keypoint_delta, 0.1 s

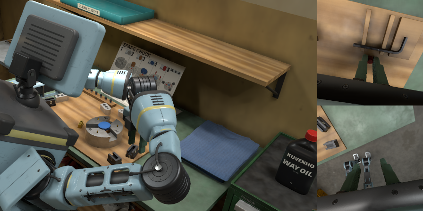R 4 662 873, 0 100 0, 64 0 -77, 45. L 23 867 1260, 0 100 0, 76 0 -65, 13. Base. Camera 893, 6 50 86, 99 -11 0

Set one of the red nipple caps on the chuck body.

L499485500490500507509500491
